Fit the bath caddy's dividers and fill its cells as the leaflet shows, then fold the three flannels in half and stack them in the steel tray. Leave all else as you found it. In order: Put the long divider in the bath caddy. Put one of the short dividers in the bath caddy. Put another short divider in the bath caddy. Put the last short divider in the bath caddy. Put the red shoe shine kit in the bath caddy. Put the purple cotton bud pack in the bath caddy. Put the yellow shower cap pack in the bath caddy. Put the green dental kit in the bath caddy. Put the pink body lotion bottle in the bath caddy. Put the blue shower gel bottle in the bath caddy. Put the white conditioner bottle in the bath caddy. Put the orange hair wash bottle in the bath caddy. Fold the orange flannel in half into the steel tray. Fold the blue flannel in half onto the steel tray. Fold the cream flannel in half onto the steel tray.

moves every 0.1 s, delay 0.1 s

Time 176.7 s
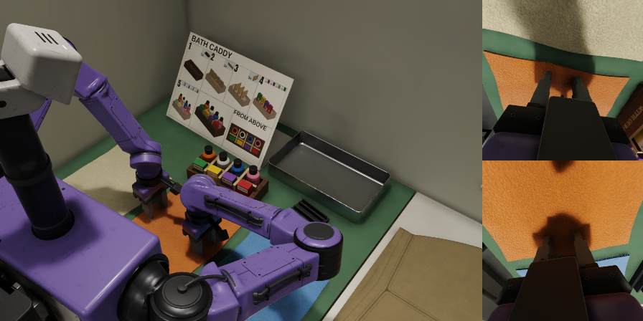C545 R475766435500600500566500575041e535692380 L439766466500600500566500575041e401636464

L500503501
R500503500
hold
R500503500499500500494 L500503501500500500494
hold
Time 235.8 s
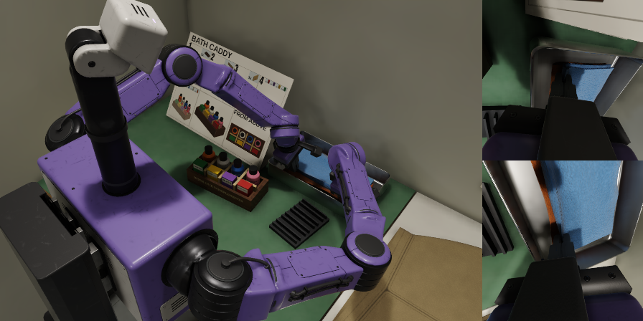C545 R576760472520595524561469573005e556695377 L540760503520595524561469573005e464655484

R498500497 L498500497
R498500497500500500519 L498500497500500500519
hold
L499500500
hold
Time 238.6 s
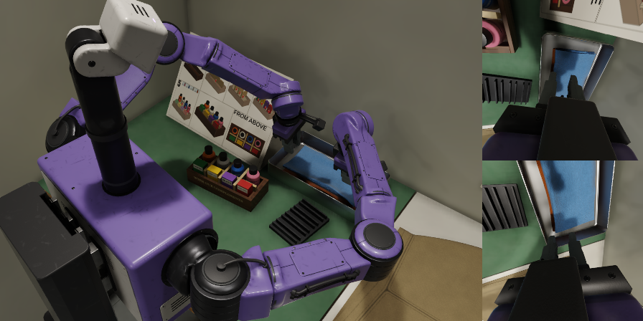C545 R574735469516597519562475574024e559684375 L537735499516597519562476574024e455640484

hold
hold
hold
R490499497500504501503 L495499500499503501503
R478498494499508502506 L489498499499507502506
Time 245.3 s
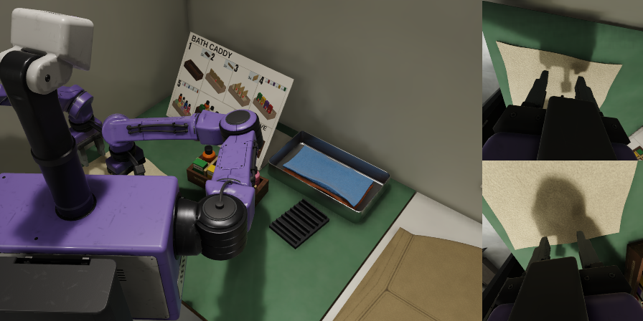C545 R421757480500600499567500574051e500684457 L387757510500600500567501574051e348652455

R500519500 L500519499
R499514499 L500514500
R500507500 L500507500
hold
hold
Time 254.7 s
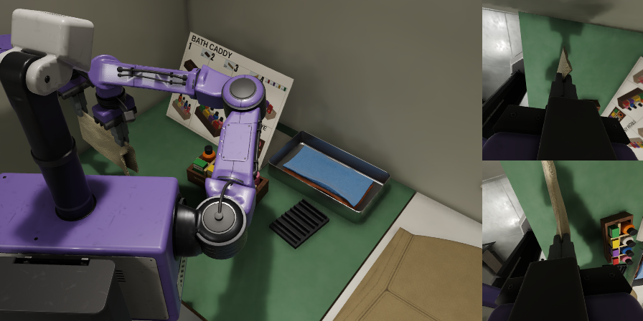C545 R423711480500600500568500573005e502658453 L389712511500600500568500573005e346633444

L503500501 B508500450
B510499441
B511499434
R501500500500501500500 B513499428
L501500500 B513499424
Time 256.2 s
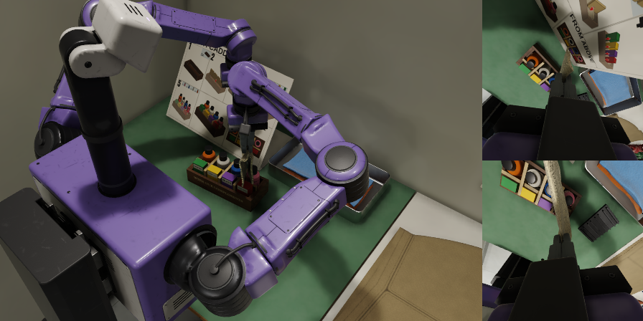C545 R505712471499600500600501509005e546658398 L501712516500600500600500509005e423633495

R498499500500500499500 B504500479
L498500501 B502500490
L498500501
R499500500 L498500501
hold
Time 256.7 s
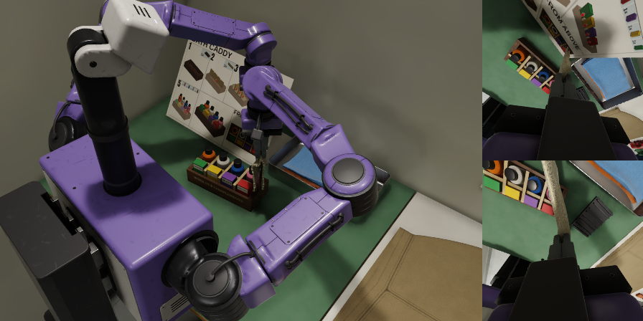C545 R512712468500600500600500502005e547658391 L511712513500600500600500502005e432633497

hold
hold
hold
hold
hold
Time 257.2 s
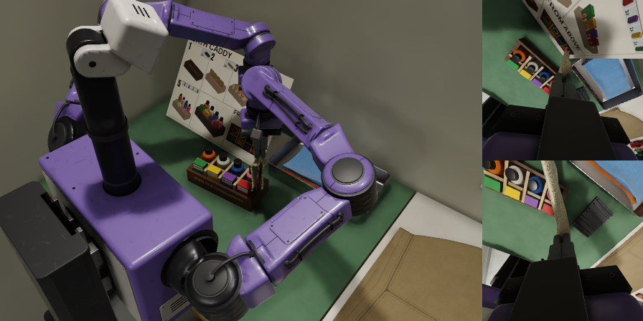C545 R511712468500600500600500502005e547658392 L510712513500600500600500502005e431633497

hold
hold
hold
hold
hold
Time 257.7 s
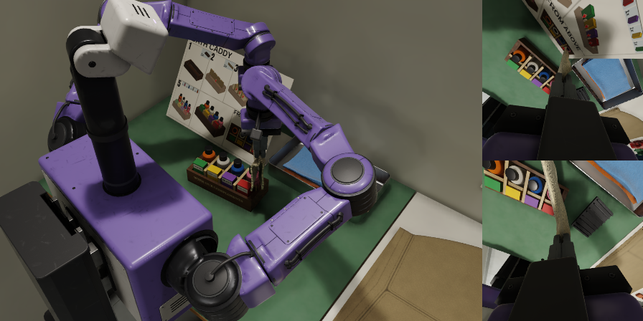C545 R511712468500600500600500502005e547658392 L510712513500600500600500502005e431633497

hold
hold
hold
hold
hold
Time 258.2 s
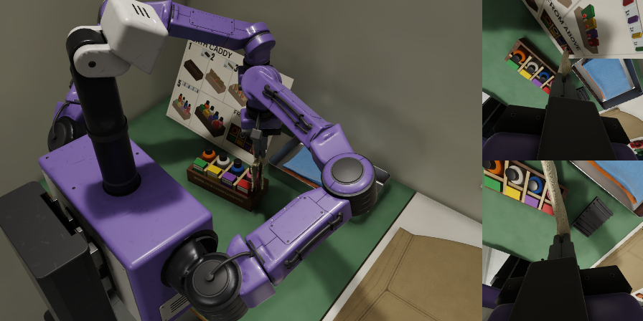C545 R511712468500600500600500502005e547658392 L510712513500600500600500502005e431633497

hold
hold
hold
hold
hold
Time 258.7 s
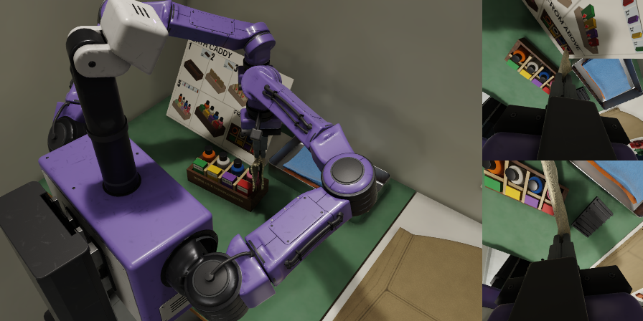C545 R511712468500600500600500502005e547658392 L510712513500600500600500502005e431633497

hold
R504500499500499499500 L501500498500499499500
R509500497500496499500 L503500497500497499500
R516500494500493498500 L505499494500493498500
R522499492500491498500 L508499491500491498500
R528499491500489497500 L510499488501488497500
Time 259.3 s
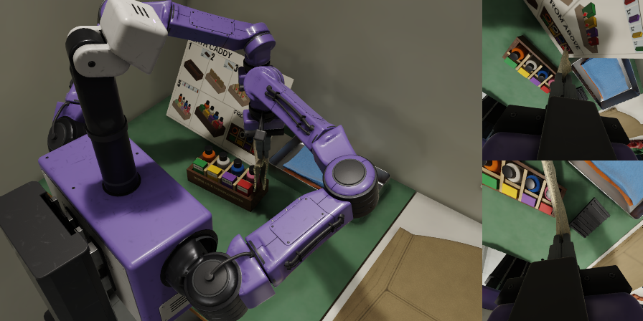C545 R514712467501600500600498507005e548658390 L511712512501600500600499507005e431633497

R532500490500487497500e512509484 L511500487501487496500
R535500490500485496500e513513483 L512500485501485496500
R536500491500484496500 L513500485501485496500
R536500491501484496500 L513500484501485496500
R535500492501485496500 L513500484501485496500
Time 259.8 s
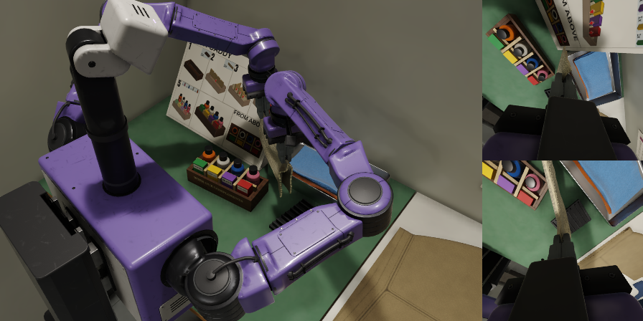C545 R529711462506600502596494528005e554662383 L516711506506600502596494528005e433631495

R535500492502485496500 L513499483502485496500
R535500494502485496500 L514499484502484496500
R537500497502485495500e508516485 L515500486502485496500
R538500500502485495500 L517500488503485495500
R539501505503486494500 L520501493504486494500
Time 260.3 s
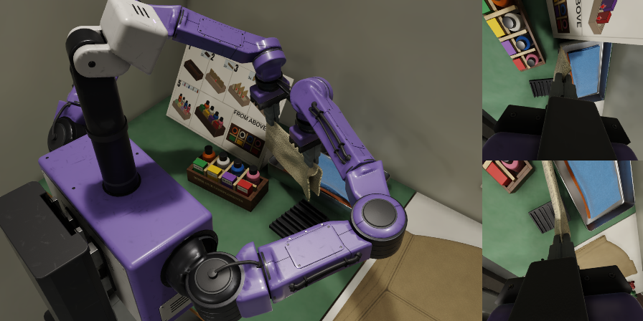C545 R545711459511599507586487550005e558667374 L522711498511599507586487550005e437629491

R540501510504486494500 L522501497504486494500e516498485
R540503517506487493500 L525502505505488493500
R540503523507489493500 L527503512506489493500
R538504529507492492500e497516512 L528504520507491493500
R535504533507494492500 L528505526507493493500
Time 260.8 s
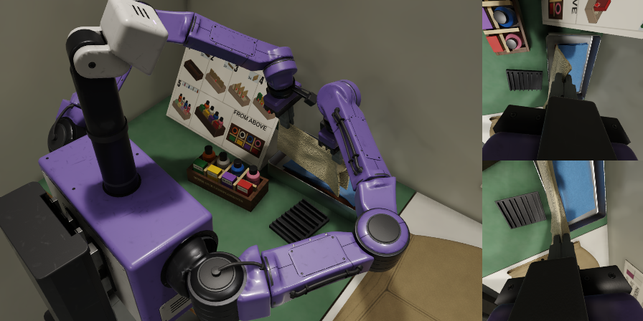C545 R564712464517597516572476566005e559674373 L533712498518597516572475565005e444630485

R534505535508495492500 L528504530508495492500
R533504536509495492500 L527504530508495492500
R533504535509495492500e492510519 L527505529508495493500e510510499
R532505534508495493500e490510521 L527506529508495494500e521517496
R528509531507496494500e490509520 L524510527507496495500e520519496
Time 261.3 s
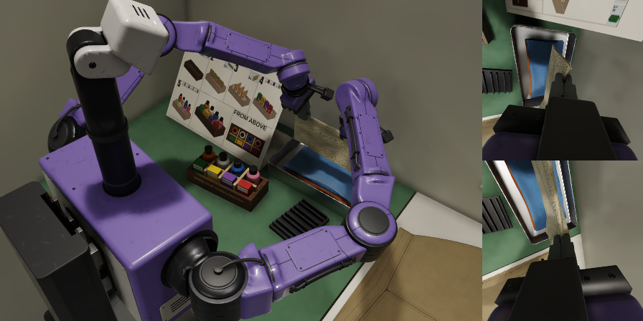C545 R580715480526592528562461568005e556679382 L546714510527592529562461568005e453636484

R523513526505497495500e490508518 L520514523505498496500e518521497
R516515520 L514515518e513519501
R510514514 L509515513
R505512509 L505512509
R503508506 L503509506
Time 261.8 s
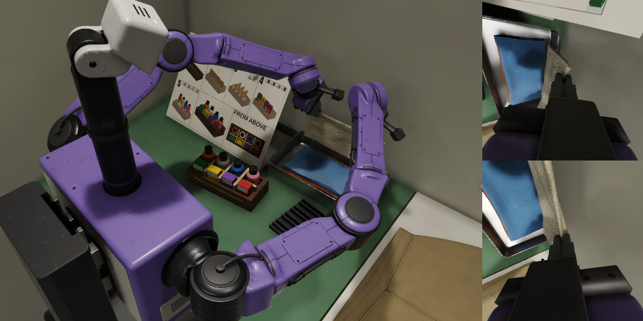C545 R590721490530589535557454569005e551682391 L555720519530589535557454568005e460645483

R502504503 L502505503
hold
R500500500
hold
R500500500501500500500 L499499500501499500500
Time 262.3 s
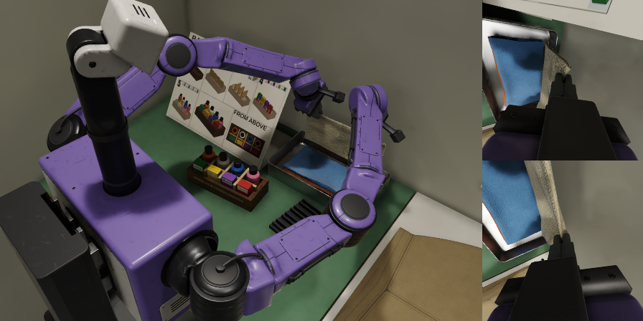C545 R591723492530589535557454568005e550683393 L556723521530588536557453568005e462648484

hold
hold
L500500500
hold
hold
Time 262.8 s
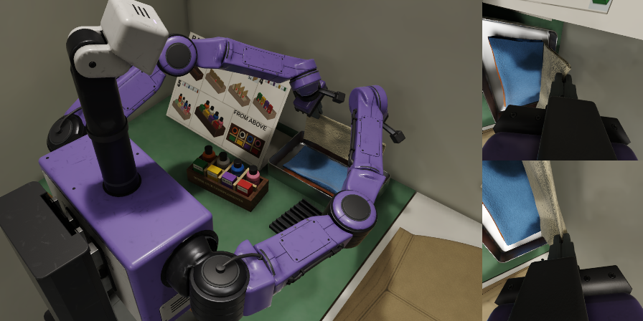C545 R591723492530588536557453568005e550683392 L556723521530588536556453568005e462647483

hold
hold
hold
hold
hold
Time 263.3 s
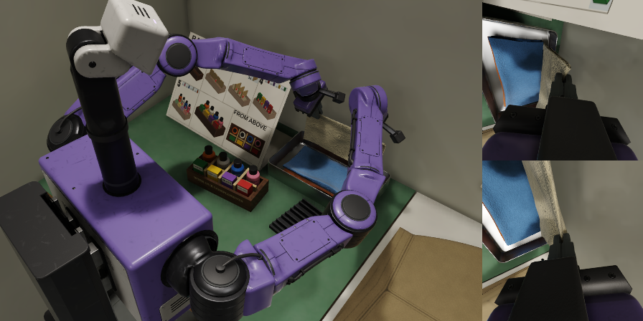C545 R591723492530588536557453568005e550683392 L556723521530588536556453568005e462647483

hold
hold
hold
hold
hold
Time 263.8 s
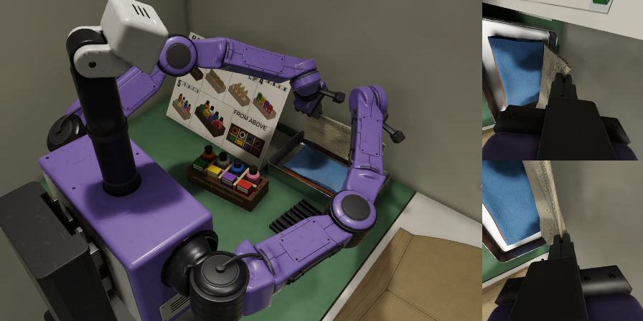C545 R591723492530588536557453568005e550683392 L556723521530588536556453568005e462647483

R500501500 L500501501
R501504501 L501504502
R502508503501500499500 L502508503
R503511504 L503511504501500499500
R504515504 L504515505
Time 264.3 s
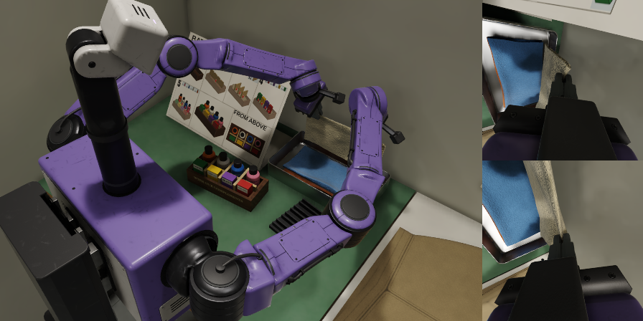C545 R591724492530588536556453568005e550683393 L556724521530588536556453568005e462649484

R503517503501500499500 L503517504
R502518502 L502518503
R500517501 L500518501
R499516498 L499516499
R497515496e502511496 L497515496
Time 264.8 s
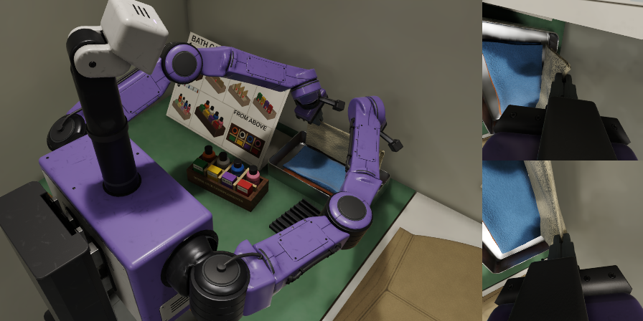C545 R592732494531588537556452567005e549686393 L558732523531588537556452568005e464654484

R496512494499500500500 L496512495
R495510493 L494510493500500500500
R494509492 L493509492499500501500
R493508492499500500500 L493507492
R494508492499500501500 L493508492
